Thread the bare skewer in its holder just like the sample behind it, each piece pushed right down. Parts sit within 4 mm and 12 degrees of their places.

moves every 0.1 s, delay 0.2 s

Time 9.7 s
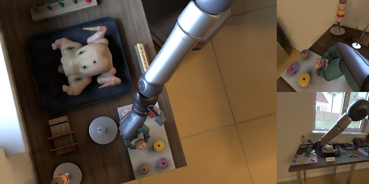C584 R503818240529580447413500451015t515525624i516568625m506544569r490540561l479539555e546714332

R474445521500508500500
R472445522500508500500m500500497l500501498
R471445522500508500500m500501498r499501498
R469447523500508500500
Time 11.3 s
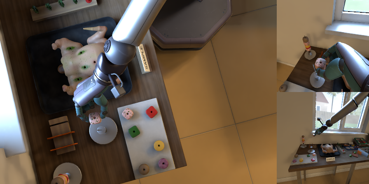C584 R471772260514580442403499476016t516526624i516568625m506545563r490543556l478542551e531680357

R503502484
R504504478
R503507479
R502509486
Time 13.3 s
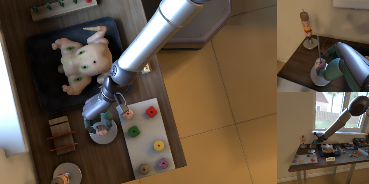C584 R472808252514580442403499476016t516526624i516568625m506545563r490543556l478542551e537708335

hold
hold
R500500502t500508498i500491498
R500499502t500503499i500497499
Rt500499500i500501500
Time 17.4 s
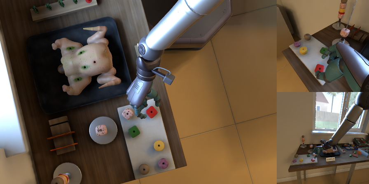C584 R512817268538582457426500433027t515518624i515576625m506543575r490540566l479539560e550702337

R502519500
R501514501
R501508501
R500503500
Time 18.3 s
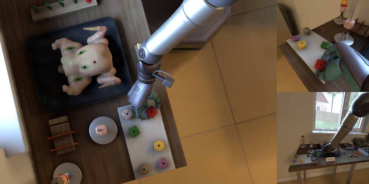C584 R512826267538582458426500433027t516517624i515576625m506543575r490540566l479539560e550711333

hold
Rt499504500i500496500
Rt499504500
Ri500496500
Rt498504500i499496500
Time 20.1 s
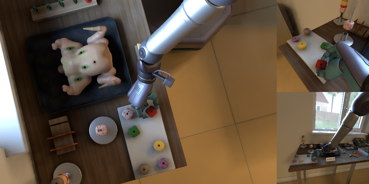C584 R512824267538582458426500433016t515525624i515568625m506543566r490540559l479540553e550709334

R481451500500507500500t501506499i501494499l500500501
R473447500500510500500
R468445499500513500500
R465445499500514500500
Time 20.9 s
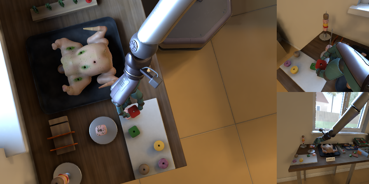C584 R496793265528582451413500450017t516524624i515568626m506544566r490542559l478541553e544687348

R455459492500514500500
R456468490500513500500
R461478490499511500500
R469486492499509500500
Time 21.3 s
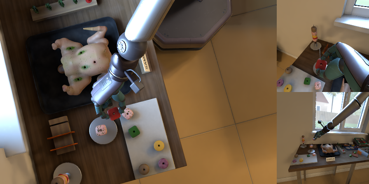C584 R484779263522582448407500462017t516524624i515568626m506544566r490542559l478541553e534679357

R480493495500506500500
hold
hold
hold
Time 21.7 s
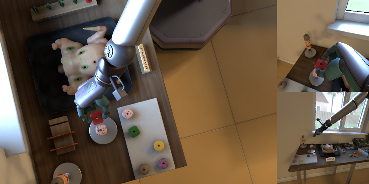C584 R472773260515582445404500473017t516524624i515568626m506544566r490542559l478541553e526680360

R500499501499500501500
hold
hold
hold
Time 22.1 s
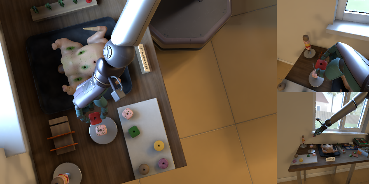C584 R471773259515582445403500474017t516524624i515568626m506544566r490542559l478541553e525680359

R501501492500501500500t502506499i500494499m500500501r500500501
R503503483
R504506477
R503508480500501500500
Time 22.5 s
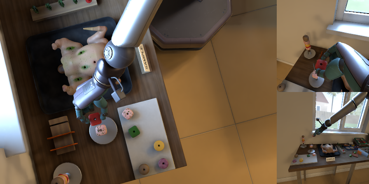C584 R471774258514582445403499475017t516524624i515568626m506544566r490542559l478541553e526680358

R501510488
R500512495
R500514499
R500518501
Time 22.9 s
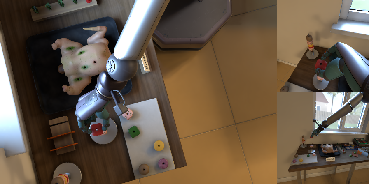C584 R472777251514582445403499475017t517524624i515568626m507544566r490542559l478541554e526685354

R500526501
R500535502t499506499
R500543502
R500546502
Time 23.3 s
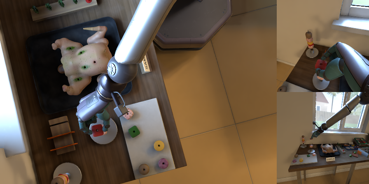C584 R472784251513582445403499476017t517524624i515568626m507544566r490542559l478541554e528689350

R500541502
R500533502
R500523502
R500516502
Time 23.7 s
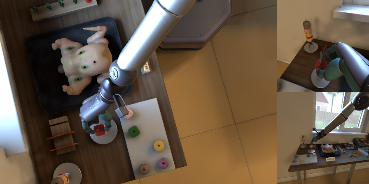C584 R472799251514582445403500475017t516525624i515568626m507544566r490542559l478541554e534699340

R500508501
hold
Ri501493498
Rt500507499i501492498r500500499
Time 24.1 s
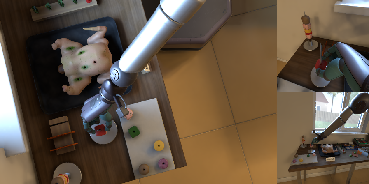C584 R472804251513582445403499475017t516525624i515568626m507544566r490542559l478541554e537705337

Rt500509498i501491498m500500499l500500499
Rt499510498i501491498m500500498r500501498l500501498
Rt500505499i501495499m500500499r500500499l500500499
R500500502t500499500i500501500m500500501r500500501l500500501
R500499502t500497500i500502500
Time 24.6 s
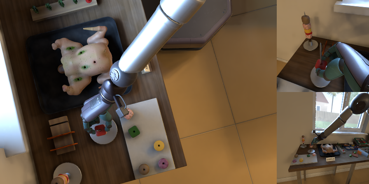C584 R472804251513582445403499475017t517524624i515568625m507544565r490542558l478541552e537705337

Rt500496500i500504500
Rt499492500i500509500m500500502r500500502l500500501
Rm500499505r500498503l501498503
Rt499496500i500505500m500500505r500498504l501499504
Rt499499500m500500505l500500503
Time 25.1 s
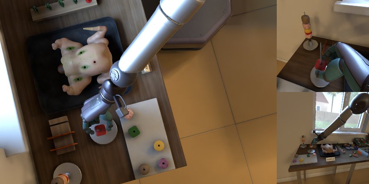C584 R472804251513582445403499476026t516518624i515575625m507544567r490542560l478541554e537705337

R500498503m500500503r500500502l500500502
R498495510m500500502r500500502l500500502
R498491518m500500501r500500502l501499502
R504486525500499499500r500500502
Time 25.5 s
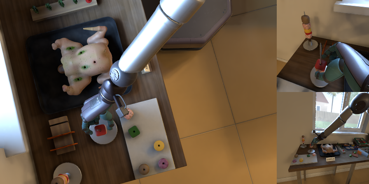C584 R472804252513582445403499476030t515516624i515578625m507544573r490540564l478540558e537705337

R515485526500498499500
R533488515499496499500
R548494501499494500500
R557501487499493500500
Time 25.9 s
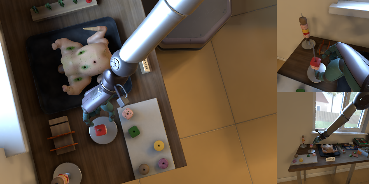C584 R474800259515582445403500474030t515516624i515578625m507544574r490540566l479539560e540699339

R559505480499492500500e540510495
R558509476499493499500
R557512473499493499500
R555515471499493500500
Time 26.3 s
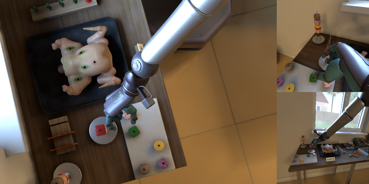C584 R493800254519582445406500467030t515516624i515578625m507544574r490540566l479539560e552699339

R552519471499493500500
R543524475498493500500
R533529481498494499500
R520528489499495499500
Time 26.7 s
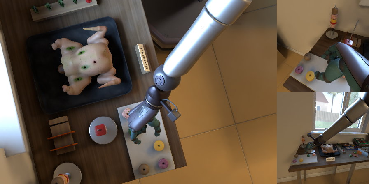C584 R511806244524581446409500459030t515516624i515578625m507544574r490540566l479539560e563705337

R510523495499496500500
R504514499
hold
hold
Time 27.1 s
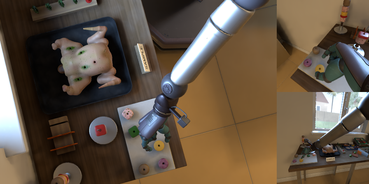C584 R518815240527580447411500454030t515516624i515578625m507544574r490540566l479539560e567714333

hold
hold
R500507501
R500515500e502517495
R501521499e504523494
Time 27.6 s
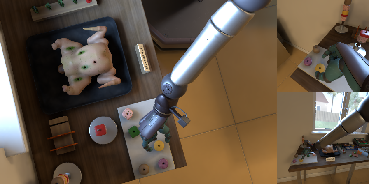C584 R518816240527580447412499453030t515516624i515578625m507544574r490540566l479539560e568717333

R501521499e505523495
R501517499e504520496
R501513500e502515497
Re501509498
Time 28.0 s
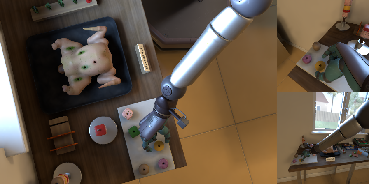C584 R518823239528580447412499453030t515516624i515578625m507544574r490540566l479539560e569723331

R500502501
hold
hold
hold
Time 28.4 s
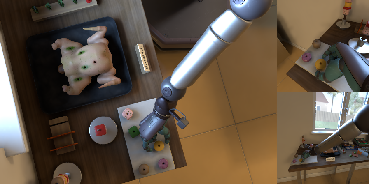C584 R519826239528580447412499453030t515516624i515578625m507544574r490540566l479539560e569726331

Rt500505500i500495500
hold
Rt500505500i500495500
Rt500504500i500495500
Rt500504500
Rt500504500i500495500
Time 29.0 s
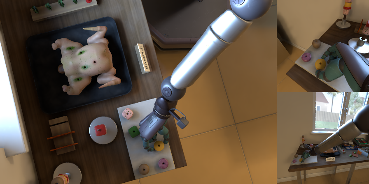C584 R518826239527580447412499453023t515520624i515573625m507544574r490540566l479539560e569726331

Rt499500500i500499500
Rt500504499i501496499r500500499
Rt500509498i501492498m500500497r500500497l500500498
Rt501512497i501489497l501500497
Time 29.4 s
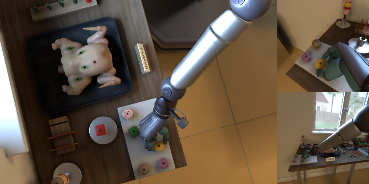C584 R518826239527580447412499453019t515522625i515570626m507544574r490540566l479539560e569726331

R500497501m500500497r500500497
R500490501t501511498i501489498m500500497r500500497l501501497
R499479502m500500497r500500497
R495467504m500500497r500500497l500500498e491470506
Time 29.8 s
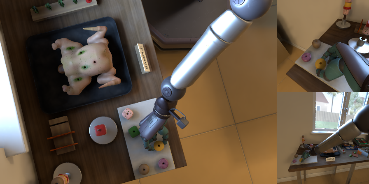C584 R519826239527580447412499453017t515524624i515569625m507544571r490540563l479539557e569726331

R489457507500501499500m500500497r500501497l500500498e485460509
R478453512500502499500
R469452516500502500500m500500497r500501497l500501498
R463453519500503500500
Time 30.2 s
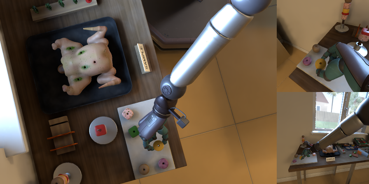C584 R517817239527580447411499454017t515524624i515569625m507544567r490540560l479540554e567718332

R460453520500503500500
R460453521500503500500m500501498r500501499l500501499
R459453521500503500500
R459454521500503500500
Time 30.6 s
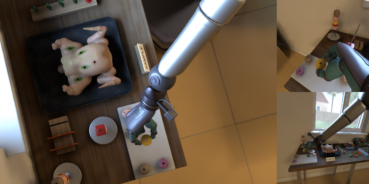C584 R506801245526580446410500457017t515524624i515569625m507544564r490541557l478541552e557702338

R458455521r499501499l500501499
R456458520500502500500
R454462520500503500500
R454468519500503500500
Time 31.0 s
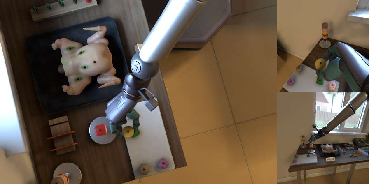C584 R494788250524580445408500460018t515524624i515569625m507545563r490542556l478541551e542688347

R458475517500503500500
R465483513
R474490509
R485495505
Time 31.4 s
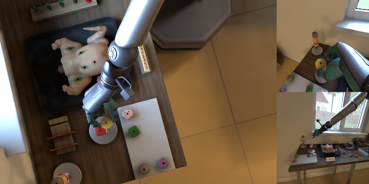C584 R477775257522580444407500463018t515524624i515569625m507545563r490542556l478542551e524680359

hold
hold
R500499502
R500499502500501500500
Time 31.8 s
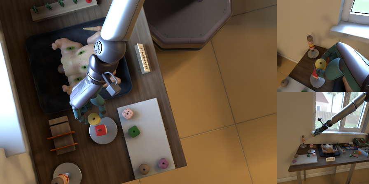C584 R470773259522580444407500464018t515524624i515569625m507545563r490542556l478542551e516680364

hold
hold
hold
R502501493e495506496
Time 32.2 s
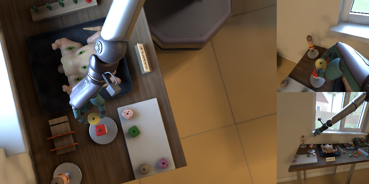C584 R470773259521580444407500464018t515524624i515569625m507545563r490542556l478542551e516680364

R504503484e494511491
R505506479e494514487
R505507480
R504509487
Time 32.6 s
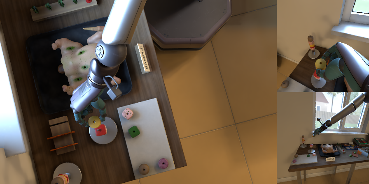C584 R471773256521580444407500464018t515524624i515569625m507545563r490542556l478542551e515681363

R502511494
R501513500
R500516501
R500523502
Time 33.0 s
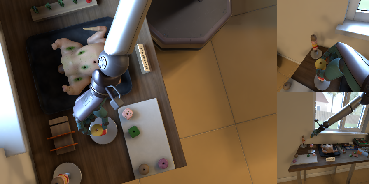C584 R472777252521580444407500464018t515524624i515569625m507545563r490542556l478542551e515685359

R500530502
R500539502
R500542501
R500538501
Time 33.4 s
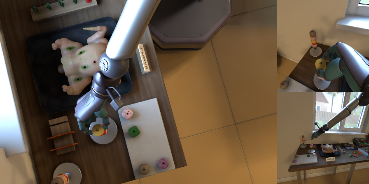C584 R472784252521580444407500464018t515524624i515569625m507545563r490542556l478542551e520689352

R500529501
R500520502
R500514502
R500509502
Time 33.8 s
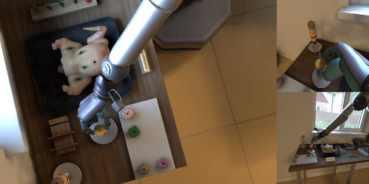C584 R472798251521580444407500464018t515524624i515569625m507545563r490542556l478542551e528698342

hold
hold
hold
R500501502500500500500
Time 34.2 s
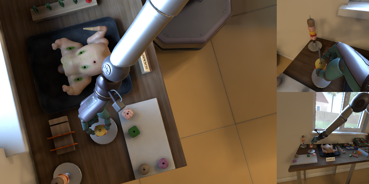C584 R472801251521580444407500464018t516524624i515569625m507545563r490542556l478542551e530701340

Rt500506499i501495499
R500500502t499500500i500500501
R500499502t500498500i500502500
Rt500496500i500504500
Rt500492500i500508499m500499503r500499502l500499501
Rt499492500i500508500m500499507r500498506l501498505
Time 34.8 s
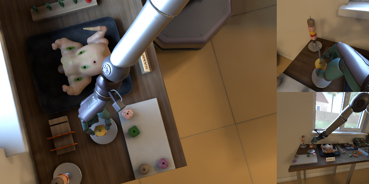C584 R472801251521580444407499464020t516523624i515570626m507545563r490542556l478542551e530701340

Rt499495500i500505500m500498507r500499505l500499503
Rm500499507r500499503l501498505
R499498503t500502500i500499500m499500505r500500502l500500503e501501499
R497495510t500502500e502496502
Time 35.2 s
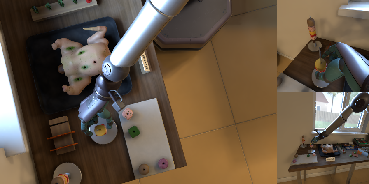C584 R472801251521580444407500464031t515515624i515578625m507543569r490541560l478541554e530701340

R494491520r500500502l500500502e502490506
R495486531500498500500m500500501r500500502e502482511
R501485538500495500500r500500502
R516491537502489501500r500500502l501500501
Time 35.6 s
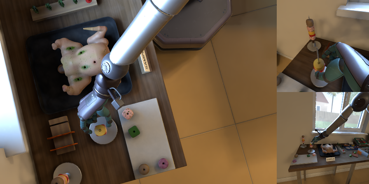C584 R471800254521580444407500464029t515516624i515578625m506543573r490541562l478540557e531700341

R531500530503483502500r500500502
R543514516503479502500
R546525505503477502500l500499501e508509492
R540535499503478502500
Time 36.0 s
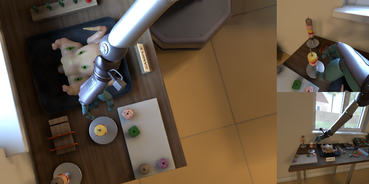C584 R475796265526581448411499455029t515516624i515577625m506543574r490540565l478540559e533693345

R530539497503480502500
R518536498503484502500
R509528499502488501500
R503516500
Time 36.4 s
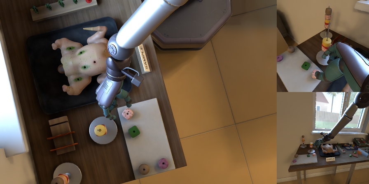C584 R489807266535584459425499434029t515516624i515577625m506543574r490540566l478539560e535697341

R501507501500496500500
hold
hold
hold
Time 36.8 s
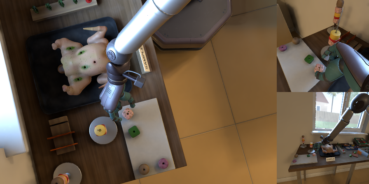C584 R491814266539585464433500426029t515516624i515577625m506543574r490540566l478539560e532703339

R501508501
R502517500
R502523500e501521489
R502523499
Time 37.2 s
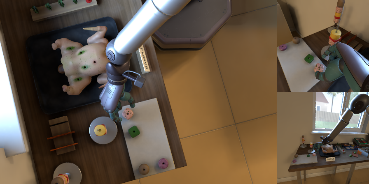C584 R491816266539585465433500426029t515516624i515577625m506543574r490540566l478539560e532703338

R501519500
R501514501
R500508501
hold
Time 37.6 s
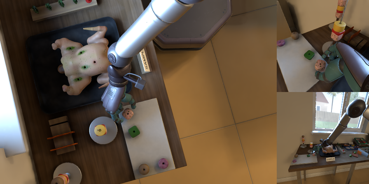C584 R492823265539585465433500426029t515516624i515577625m506543574r490540566l478539560e532710335

hold
hold
Rt500505500i500495500
hold
Rt500505500i500495500
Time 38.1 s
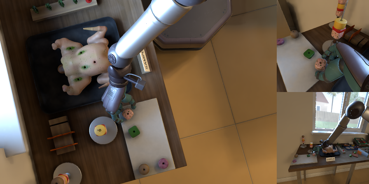C584 R492825265539585465433500426029t515516624i515577625m506543574r490540566l478539560e531712334

Rt500504500i500495500
Rt500504500i500495500
Rt500504500i500495500
Rt500505500i500494500
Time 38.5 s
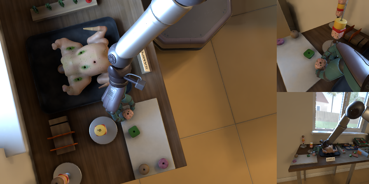C584 R492825265539585465433500426020t515522625i515571626m506543574r490540566l478539560e531712334

Rt500503499i500496499
Rt500507498i501493498m500500498r500500498l501501498
Rt500511497i501489497m500500497r500500497
R500497501m500500497l501501497
R500488501t501512497i501489497m500500497r500500497
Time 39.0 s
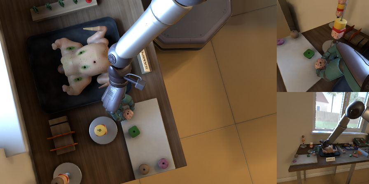C584 R492825265539585465433500426016t515524624i516568625m506543573r490540565l479539559e531712334

R500477502500501500500t501511498m500500497r500500497l501500498
R498462502500503500500m500500497l500500498
R496451502500506500500m500500497r500500497l500500498e508463518
R493441502500511500500e512457523
